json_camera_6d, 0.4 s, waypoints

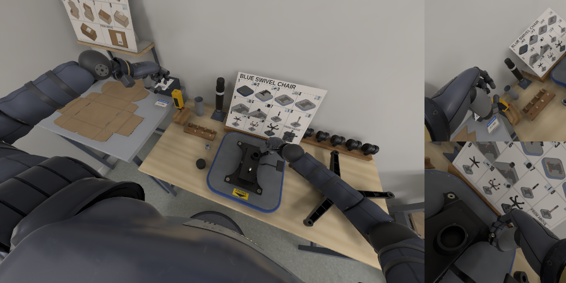R 296 49 752, -2 49 87, 11 -86 49, 10, tips 15 35 124, 23 59 125, 6 61 125, -10 40 63, -21 39 57. L -197 -221 574, 23 31 92, -62 78 -11, 7, tips 18 -31 106, 18 -63 108, 6 -43 74, -10 -40 66, -21 -39 60. Base. Head 21 57. Camera 728, 0 -55 -84
{"right": {"position": [0.296, 0.049, 0.752], "rotation": [-0.994, -0.107, 0.037, 0.111, -0.863, 0.493], "gripper": 0.010, "thumb": [0.015, 0.035, 0.124], "index": [0.023, 0.059, 0.125], "middle": [0.006, 0.061, 0.125], "ring": [-0.010, 0.040, 0.063], "little": [-0.021, 0.039, 0.057]}, "left": {"position": [-0.197, -0.221, 0.574], "rotation": [0.753, 0.544, -0.371, -0.617, 0.780, -0.108], "gripper": 0.007, "thumb": [0.018, -0.031, 0.106], "index": [0.018, -0.063, 0.108], "middle": [0.006, -0.043, 0.074], "ring": [-0.010, -0.040, 0.066], "little": [-0.021, -0.039, 0.060]}, "base": [0.000, 0.000, 0.000], "head": [0.365, 0.990]}

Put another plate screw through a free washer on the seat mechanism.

{"right": {"position": [0.296, 0.049, 0.752], "rotation": [-0.994, -0.107, 0.037, 0.111, -0.863, 0.493], "gripper": 0.017, "thumb": [0.015, 0.031, 0.124], "index": [0.023, 0.062, 0.125], "middle": [0.006, 0.063, 0.125], "ring": [-0.010, 0.040, 0.066], "little": [-0.021, 0.039, 0.060]}, "left": {"position": [-0.197, -0.221, 0.574], "rotation": [0.753, 0.544, -0.372, -0.617, 0.780, -0.108], "gripper": 0.007, "thumb": [0.017, -0.032, 0.106], "index": [0.018, -0.063, 0.108], "middle": [0.006, -0.044, 0.073], "ring": [-0.010, -0.040, 0.066], "little": [-0.021, -0.039, 0.060]}, "base": [0.000, 0.000, 0.000], "head": [0.362, 0.989]}
